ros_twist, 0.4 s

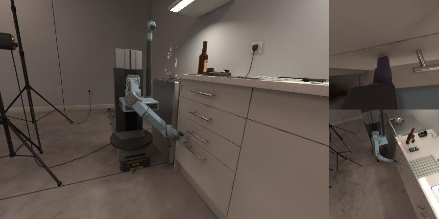R 531 302 214, -1 82 -57, 100 0 -1, 0. Camera 1413 -293 738, -88 40 -25, 41 91 5

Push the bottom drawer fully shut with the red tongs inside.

twist: {linear: {x: -0.001, y: 0.018, z: 0.000}, angular: {x: 0.00, y: 0.00, z: 0.00}}
gripper: {position: 0.000}
